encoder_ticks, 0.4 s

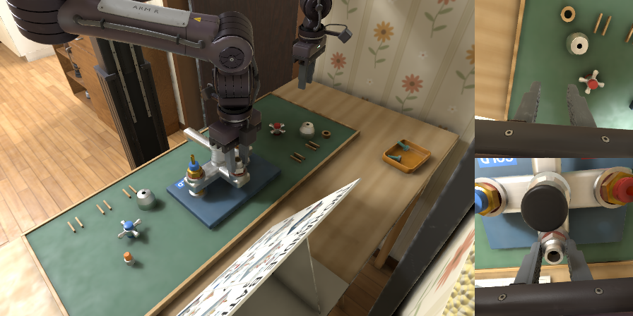R joints 72 3 -91 56 -77 -14 135, 520 9 113, 0 0 -100, -13 99 0, 29. L joints 94 68 -117 106 -67 -5 -37, 418 342 159, 0 0 -100, 28 -96 0, 32. Torso joints 836. Base. Camera 934 -297 580, -60 45 -66, 62 78 -4
2862,2081,1007,2689,1167,1888,3580,29,3122,2817,712,3255,1287,1994,1632,32,836,0,0,2048

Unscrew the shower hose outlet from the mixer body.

2921,2076,891,2719,1222,1986,3060,0,3122,2817,712,3255,1287,1994,1633,32,836,0,0,2048
